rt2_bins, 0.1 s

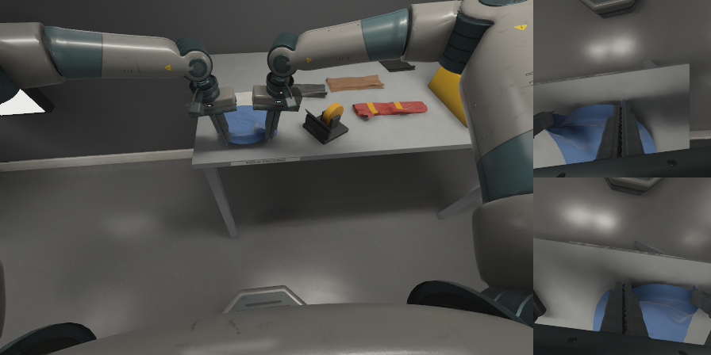R 639 -67 910, 9 12 -99, -1 99 12, 2. L 641 75 910, 9 -12 -99, 1 99 -12, 2. Base. Head -6 54. Camera 129 -7 1386, 58 -6 -82, -10 -100 0

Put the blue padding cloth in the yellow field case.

0 123 128 123 129 131 128 255 123 128 123 128 131 128 255 128 128 128 128 128
